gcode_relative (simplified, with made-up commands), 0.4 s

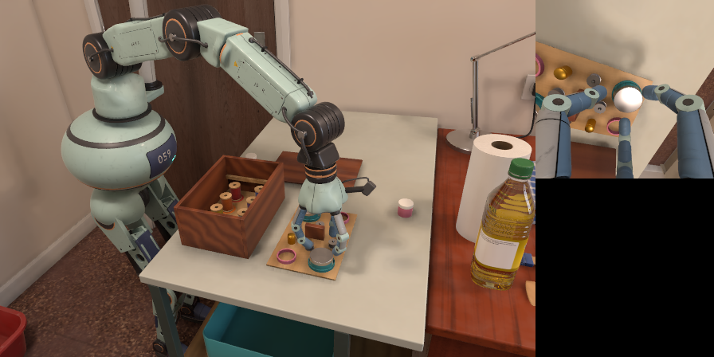R 641 -271 860, 8 -5 -100, -19 -98 3, 54, tips 0 -35 146, 30 17 146, -30 17 146. Base. Camera 794 -931 1426, -33 79 -52, 94 34 -7

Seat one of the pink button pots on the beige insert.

G91 G1 X43.9 Y67.4 Z16.3 A-2.4 B-5.6 C8.6 S49.9
M100 (thumb) 0.0 -1.4 1.0
M100 (index) 2.8 1.4 1.1
M100 (middle) -2.7 1.6 1.1
